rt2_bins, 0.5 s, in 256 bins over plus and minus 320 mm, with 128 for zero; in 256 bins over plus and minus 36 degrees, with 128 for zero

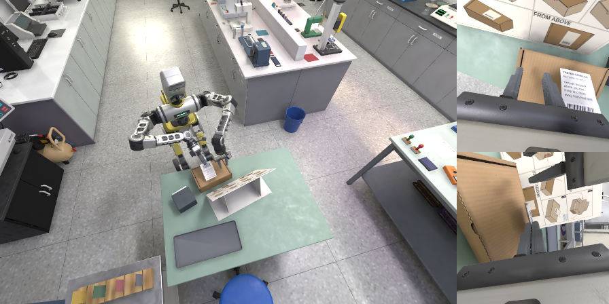R 515 -13 160, 85 17 -50, 50 0 86, 0. L 579 91 149, 26 1 -96, -1 -100 -1, 35. Base. Camera 1151 -168 1241, -49 25 -83, 47 88 -1

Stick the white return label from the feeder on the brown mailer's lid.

0 128 126 128 128 128 128 255 128 128 128 128 128 128 173 128 128 128
